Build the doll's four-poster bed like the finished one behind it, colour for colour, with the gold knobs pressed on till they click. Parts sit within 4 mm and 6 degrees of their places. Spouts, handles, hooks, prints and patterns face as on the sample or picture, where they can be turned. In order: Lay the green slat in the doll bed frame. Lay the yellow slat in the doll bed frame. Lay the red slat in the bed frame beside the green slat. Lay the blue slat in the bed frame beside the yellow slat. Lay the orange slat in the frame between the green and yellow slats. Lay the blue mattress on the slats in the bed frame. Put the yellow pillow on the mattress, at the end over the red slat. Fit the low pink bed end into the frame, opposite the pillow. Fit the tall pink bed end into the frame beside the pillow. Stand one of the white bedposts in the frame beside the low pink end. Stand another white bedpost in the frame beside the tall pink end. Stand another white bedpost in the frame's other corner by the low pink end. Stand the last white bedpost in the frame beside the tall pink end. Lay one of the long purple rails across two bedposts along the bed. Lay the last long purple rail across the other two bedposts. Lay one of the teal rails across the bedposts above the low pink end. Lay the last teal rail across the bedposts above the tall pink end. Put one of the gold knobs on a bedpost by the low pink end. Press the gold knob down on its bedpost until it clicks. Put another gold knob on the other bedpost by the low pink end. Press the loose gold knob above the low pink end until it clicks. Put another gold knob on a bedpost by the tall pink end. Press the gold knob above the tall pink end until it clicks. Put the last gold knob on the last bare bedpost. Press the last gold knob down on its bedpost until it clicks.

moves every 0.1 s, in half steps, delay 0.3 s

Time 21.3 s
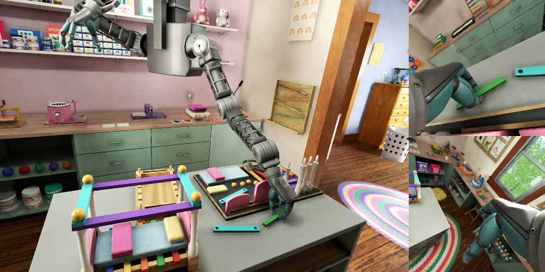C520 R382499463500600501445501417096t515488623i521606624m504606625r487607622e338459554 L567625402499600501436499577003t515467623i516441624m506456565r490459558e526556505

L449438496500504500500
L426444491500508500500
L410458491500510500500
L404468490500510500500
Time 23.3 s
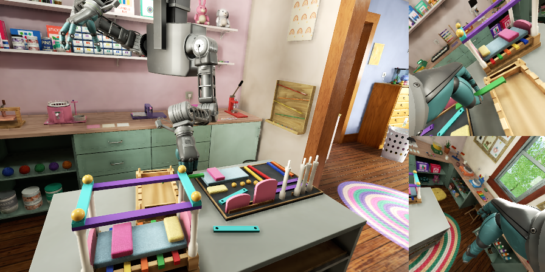C520 R382499463500600501445501417096t515488623i521606624m504606625r487607622e338459554 L481598411499600500462500592003t515467623i516441624m506456565r490458557e503567518

L443520534502506500500e491502510
L458526523500504502500e499502506
L479528511e506500501
L495522503500502500500
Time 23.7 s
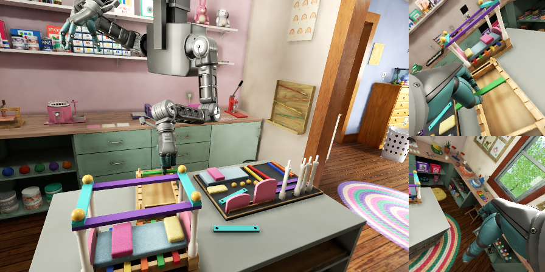C520 R383499463500600501445501417096t515488623i521606624m504606625r487607622e338459554 L463600421500600500468500595003t515467623i516441624m506456565r490458557e504568521

L500512500
L500506500
hold
hold
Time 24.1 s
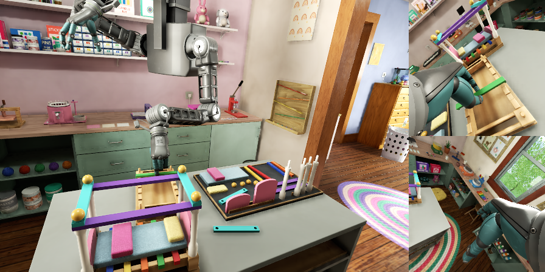C520 R383499463500600501445501417096t515488623i521606624m504606625r487607622e338459554 L458605424500600500470500596003t515467623i516441624m506456565r490458557e504568522

hold
L500502500
L500506498
L500508498500500502500
L500508498
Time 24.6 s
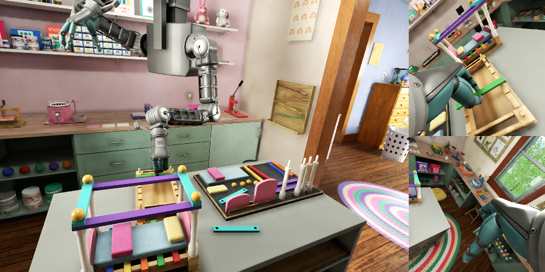C520 R382499463500600501445501417096t515488623i521606624m504606625r487607622e338459554 L458606424500600500471500596003t515467623i516441624m506456565r490458557e504568522

L502508499500498502500
L502508499
L500510498
L500510498
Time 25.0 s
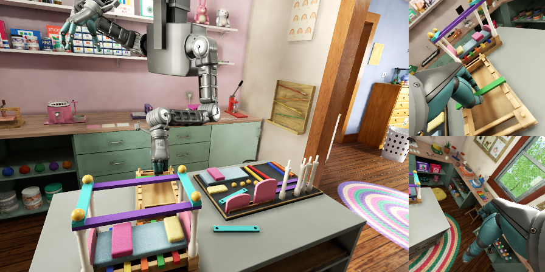C520 R382499463500600501445501417096t515488623i521606624m504606625r487607622e338459554 L458608423499600500471500596003t515467623i516441624m506456565r490458557e504568522

L500508500
L500508500
L500508500
L500508500
